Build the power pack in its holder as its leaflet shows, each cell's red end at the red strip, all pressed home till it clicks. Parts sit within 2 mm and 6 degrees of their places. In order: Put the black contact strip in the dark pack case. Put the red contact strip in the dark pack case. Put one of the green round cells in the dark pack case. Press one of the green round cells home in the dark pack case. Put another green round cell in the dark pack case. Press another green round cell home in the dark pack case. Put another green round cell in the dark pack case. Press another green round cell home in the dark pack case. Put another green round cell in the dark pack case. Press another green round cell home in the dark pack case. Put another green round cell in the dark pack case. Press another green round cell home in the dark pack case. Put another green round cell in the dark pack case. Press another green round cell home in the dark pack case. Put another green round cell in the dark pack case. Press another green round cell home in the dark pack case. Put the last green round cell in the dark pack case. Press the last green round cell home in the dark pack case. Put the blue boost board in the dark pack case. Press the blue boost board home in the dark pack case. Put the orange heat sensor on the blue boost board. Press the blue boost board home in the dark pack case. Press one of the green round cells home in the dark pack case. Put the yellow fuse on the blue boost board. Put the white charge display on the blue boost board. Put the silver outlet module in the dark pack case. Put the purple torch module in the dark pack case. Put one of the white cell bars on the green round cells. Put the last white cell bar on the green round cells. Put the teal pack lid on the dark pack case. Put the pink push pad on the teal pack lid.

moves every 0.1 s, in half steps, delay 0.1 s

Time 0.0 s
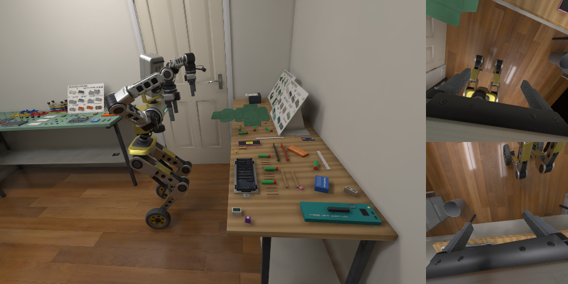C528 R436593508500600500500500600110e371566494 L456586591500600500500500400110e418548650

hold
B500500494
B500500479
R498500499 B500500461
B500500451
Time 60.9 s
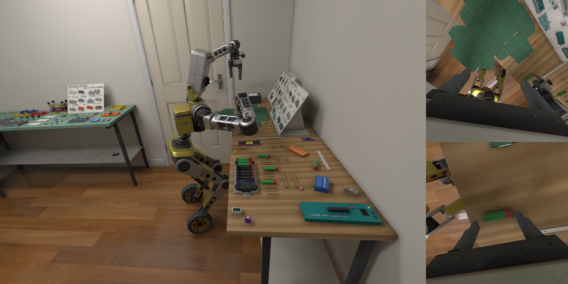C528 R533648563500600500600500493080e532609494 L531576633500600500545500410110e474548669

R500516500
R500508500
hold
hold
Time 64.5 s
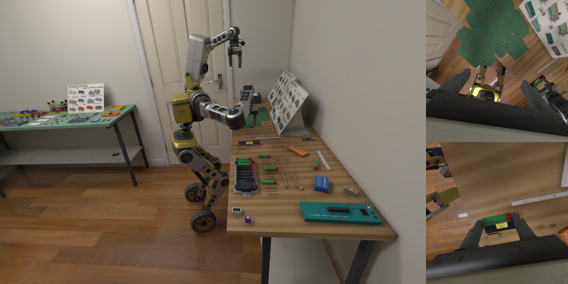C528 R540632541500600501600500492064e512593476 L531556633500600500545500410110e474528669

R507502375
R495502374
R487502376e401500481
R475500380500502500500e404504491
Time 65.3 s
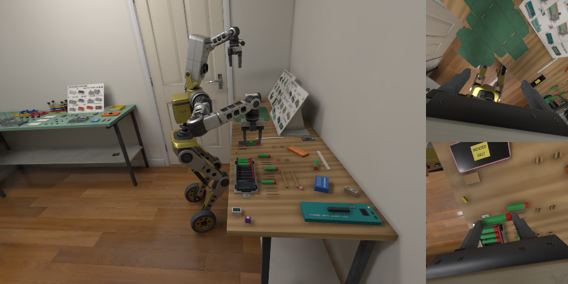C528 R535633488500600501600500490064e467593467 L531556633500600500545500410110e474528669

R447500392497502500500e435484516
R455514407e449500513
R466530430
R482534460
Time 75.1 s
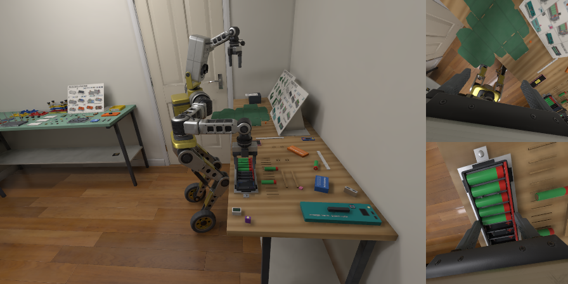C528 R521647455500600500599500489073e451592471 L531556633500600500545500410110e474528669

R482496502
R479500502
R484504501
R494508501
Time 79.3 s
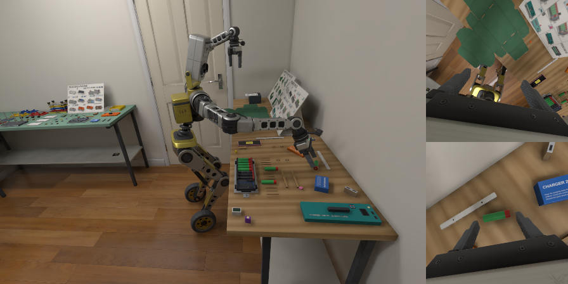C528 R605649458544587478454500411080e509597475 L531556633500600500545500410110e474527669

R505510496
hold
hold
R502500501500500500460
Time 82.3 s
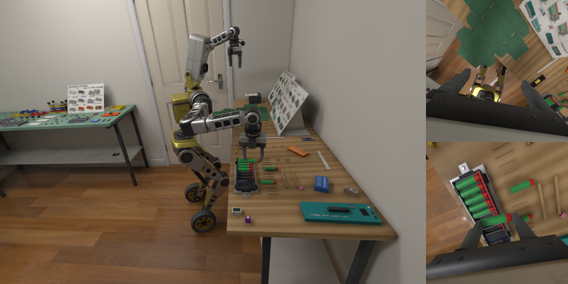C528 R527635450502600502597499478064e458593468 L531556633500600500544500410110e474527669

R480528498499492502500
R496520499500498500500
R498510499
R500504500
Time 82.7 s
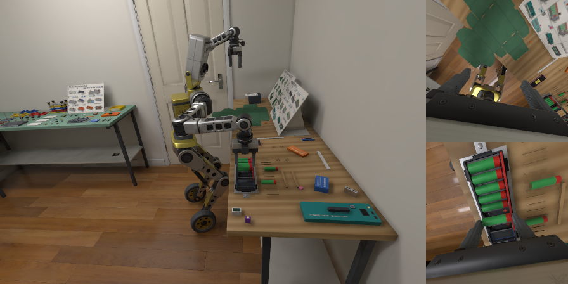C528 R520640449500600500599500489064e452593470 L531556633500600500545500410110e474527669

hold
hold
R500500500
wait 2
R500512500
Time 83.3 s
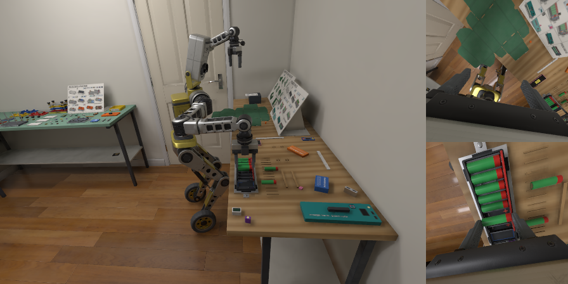C528 R520641449500600500599500489064e452593470 L531556633500600500545500410110e474527669

R500524500
R500528500
R500524500500500500510
R500514500500500500509e498510499
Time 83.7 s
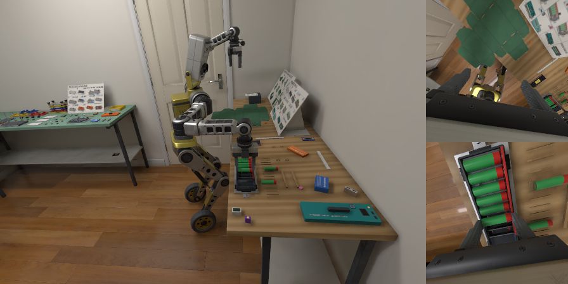C528 R520646449500600500599500489064e451593470 L531556633500600500545500410110e474527669

hold
hold
R499500502
R494498501
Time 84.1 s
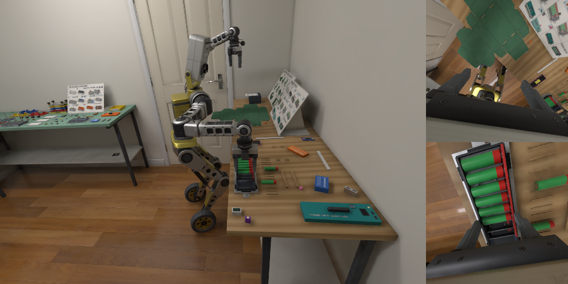C528 R520647449500600500599500489073e451594470 L531556633500600500545500410110e474528669

R487496501
R482496502
R479500502
R486504502
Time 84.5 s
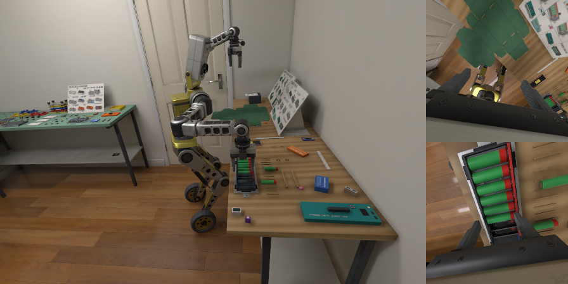C528 R517646449500600500599500489073e449594471 L531556633500600500545500410110e474528669

R494508501
R500512500
R500514500
R500516500
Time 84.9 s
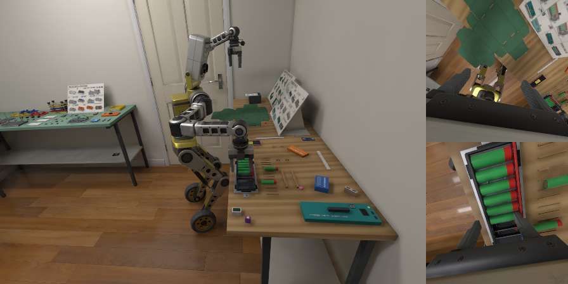C528 R516647450501600500599499489072e447594472 L531556633500600500545500410110e474528669

hold
hold
R498506499
R500496500
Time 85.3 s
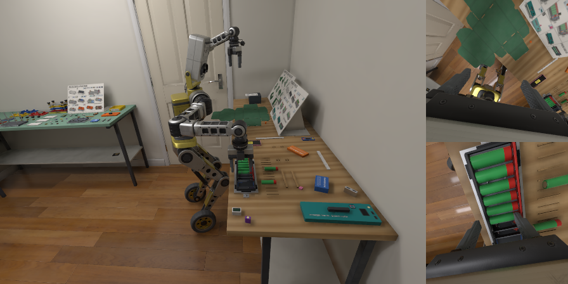C528 R516648450502600499599498489072e447594472 L530556633500600500545500410110e474528669

R504476501
R518460503500500503507
R556464510e553500481
R594478520
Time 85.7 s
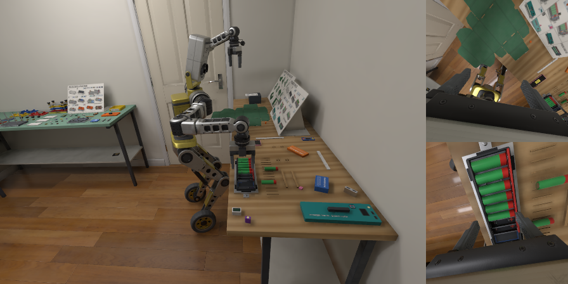C528 R519642450500600500599500489080e449593471 L531556633500600500545500410110e474528669

R616490523
R616498523
R605502520
R586504517
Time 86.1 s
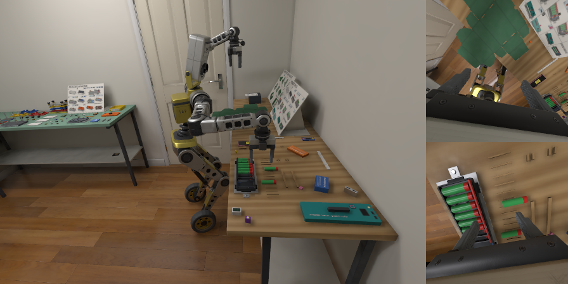C528 R543640455499600500599501489080e470592467 L531556633500600500545500410110e474527669

R554512511
R524518504
R507516500
R503510500
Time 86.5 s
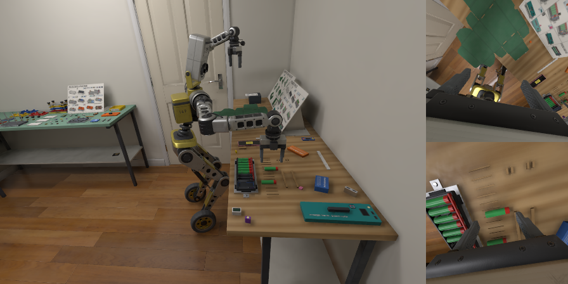C528 R553643457500600500599500489080e482592467 L531556633500600500545500410110e474527669

hold
hold
hold
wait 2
R500518500e498508499
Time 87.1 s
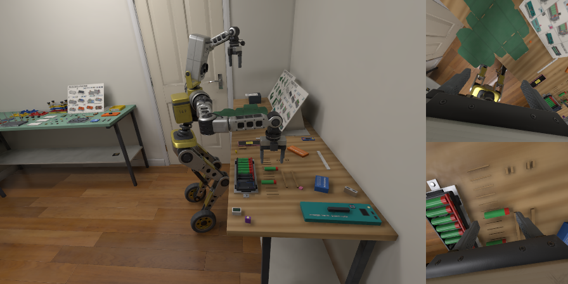C528 R553643457500600500599500489080e482592467 L531556633500600500545500410110e474527669

R500536500
R500538500
R499528502
R499516502
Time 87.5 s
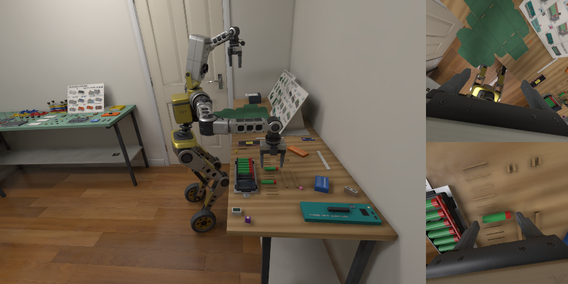C528 R553650457500600500599500489080e482593467 L531556633500600500545500410110e474528669

R500510500
hold
hold
hold
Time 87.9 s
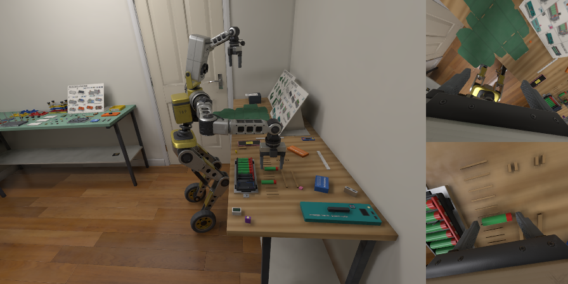C528 R553652457500600500599500489080e482593467 L531556633500600500545500410110e474528669

R500500500500500500460
R500500500500500500460
R500500500500500500460
R500500500500500500490
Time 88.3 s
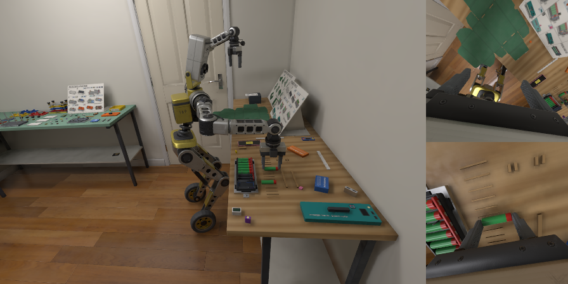C528 R553652457500600500599500489064e482593467 L531556633500600500545500410110e474528669

R500500500500500500490
R500500500500500500490
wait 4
R500474500
R494448498
R465432487
R432432472
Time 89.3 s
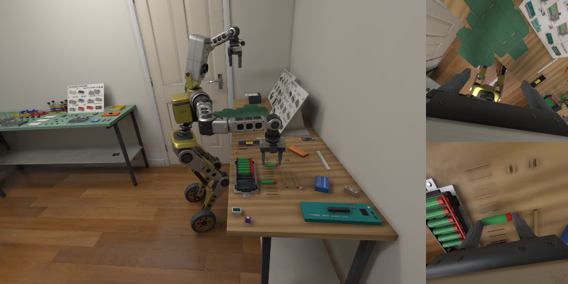C528 R552644457500600500599500489064e481593467 L531556633500600500545500410110e474528669

R404456459e417504500
R389484456
R391502457
R406506463
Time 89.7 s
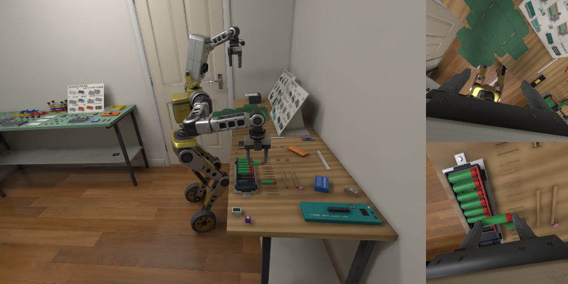C528 R531637448500600500599500489064e465593467 L531556633500600500545500410110e474527669

R441514476
R472522488e475508507
R491518496e488510504
R498510499
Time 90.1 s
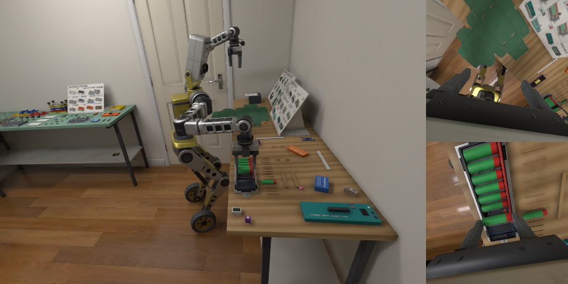C528 R520640444500600500599500489064e453593470 L531556633500600500545500410110e474528669

R500504500
hold
hold
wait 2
R500512500
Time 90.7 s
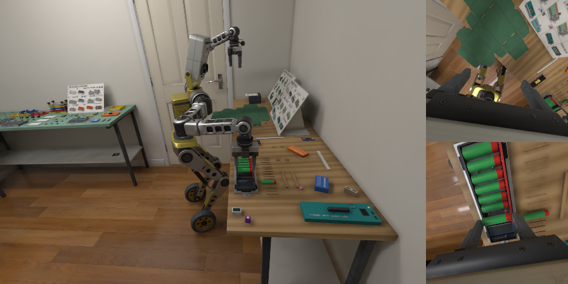C528 R520641443500600500599500489064e453593470 L531556633500600500545500410110e474528669

R500524500
R500528500
R500524500500500500510
R500514500500500500509
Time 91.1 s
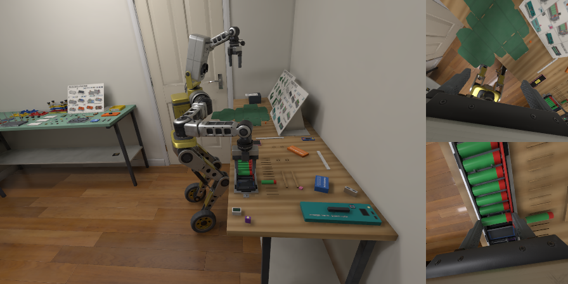C528 R520646443500600500599500489064e453594470 L531556633500600500545500410110e474528669

R500504500
hold
hold
R494498501
R487494501
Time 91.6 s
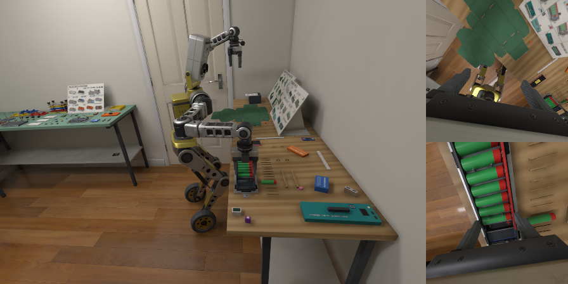C528 R520647443500600500599500489073e453594470 L531556633500600500545500410110e474528669

R482496502
R479500502
R484504501
R494508501
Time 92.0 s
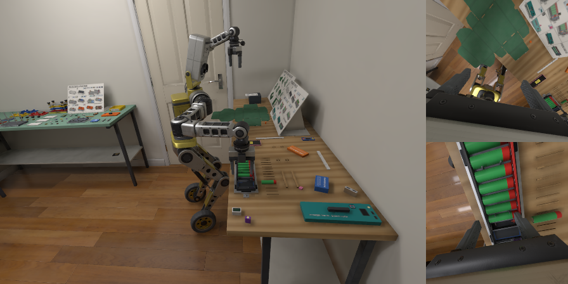C528 R516647444500600500599500489073e450594471 L531556633500600500545500410110e474528669

R500512500
R500514500e502510501
R500516500
hold
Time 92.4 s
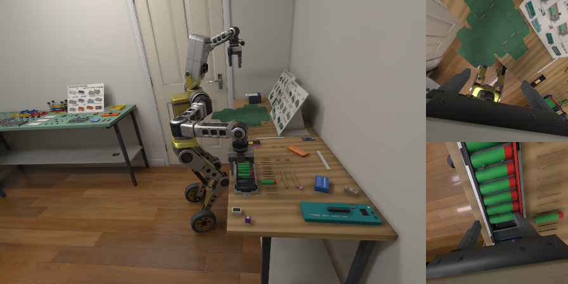C528 R515647444501600500599499489072e449594471 L530556634500600500545500410110e474528669

hold
R500506500
R501496498
R510476497
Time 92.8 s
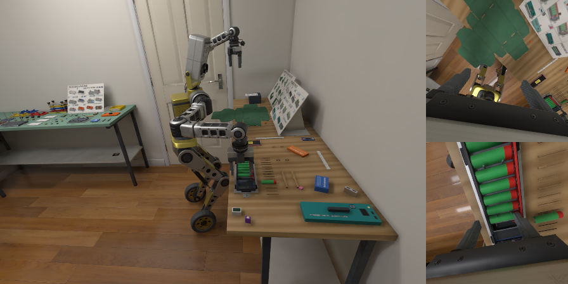C528 R515647444501600500599499489072e448595472 L531556633500600500545500410110e474528669

R523456492500500503507
R562464475
R600484458500498500500e606500474
R613496455
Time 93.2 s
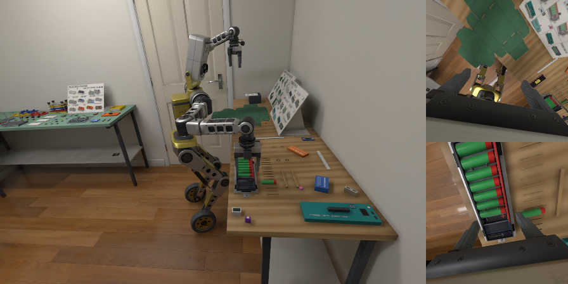C528 R525641440500600500599500489080e456593469 L530556633500600500545500410110e474528669

R601500461
R567510474498498499500
R538516485
R516514492
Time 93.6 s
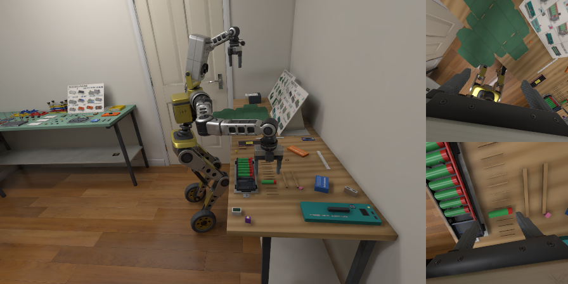C528 R543642433500600501600500491080e479593467 L531556633500600500545500410110e474528669

R505510496
hold
hold
hold
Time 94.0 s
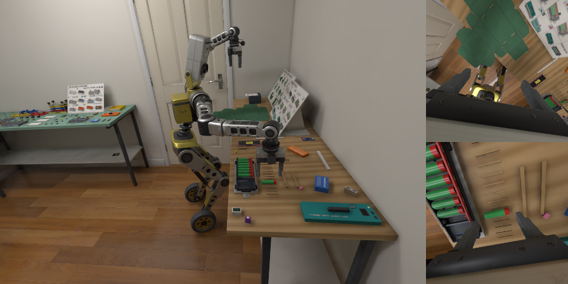C528 R544643432500600500600500491080e481593467 L531556633500600500545500410110e474528669

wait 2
R504520501
R507536500
R507536500
R504528498
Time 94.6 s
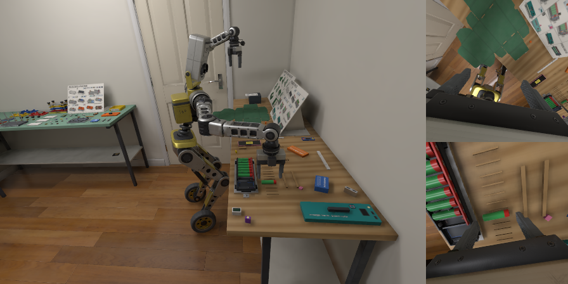C528 R545647432500600500600500491080e481593467 L531556633500600500545500410110e474528669

R503518500
R502508501
hold
hold
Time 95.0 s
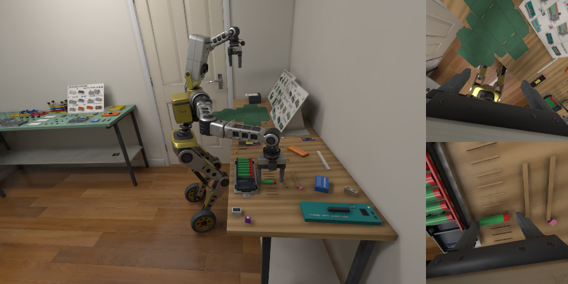C528 R546651432500600500600500491080e482593467 L531556633500600500545500410110e474528669

R500500500500500500460
R500502500500500500460
R500502500500500500460
R500502500500500500490
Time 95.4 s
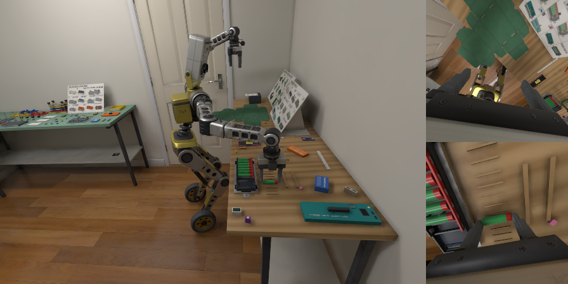C528 R546651432500600500600500491064e482593467 L531556633500600500545500410110e474528669

R500502500500500500490
R500502500500500500490
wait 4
R500482500
R494458501
R474436506
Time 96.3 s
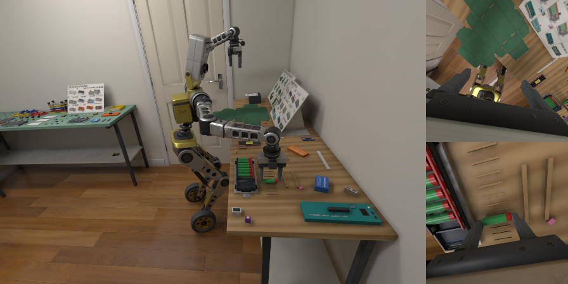C528 R545649432500600500600500491064e482593467 L531556633500600500545500410110e474528669

R450430512500502500500e448502498
R420452517e422504499
R402482521e403506505
R407500520502502501500e405502514
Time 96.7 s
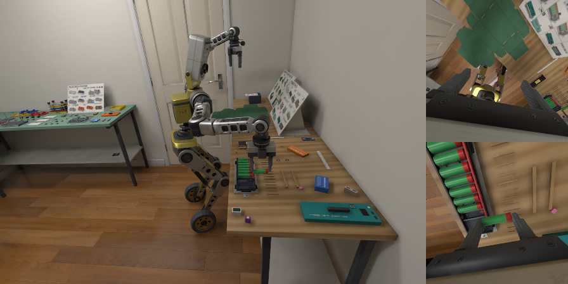C528 R532637435500600499599500490064e471593467 L531556633500600500545500410110e474528669

R429508518e429502514
R459514510
R482518505
R494514501
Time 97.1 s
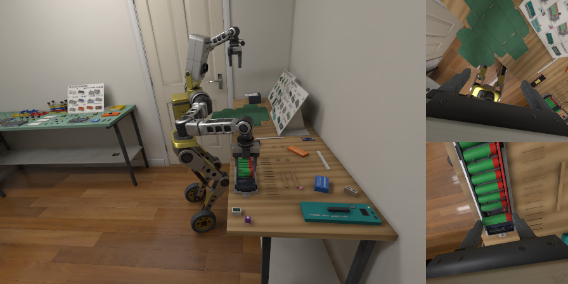C528 R520639438500600500599500489064e455594469 L531556633500600500545500410110e474528669

R498508499
hold
hold
R500500500
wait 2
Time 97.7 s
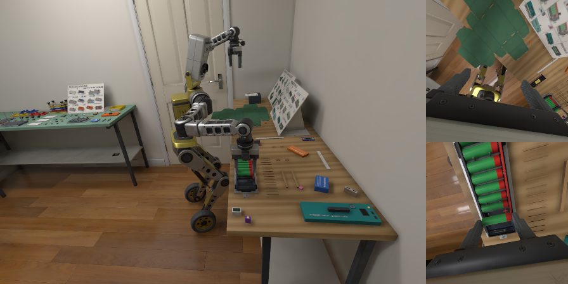C528 R519641438500600500599500489064e455594469 L531556633500600500545500410110e474528669

R500512500
R500526500
R500530500
R500524500500500500510
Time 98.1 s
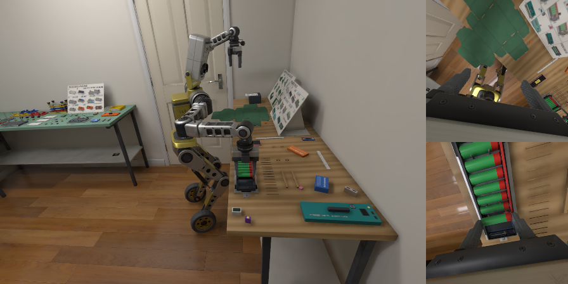C528 R519645438500600500599500489064e455594469 L531556633500600500545500410110e474528669

R500514500498500499509
hold
R500500500500500500500
hold
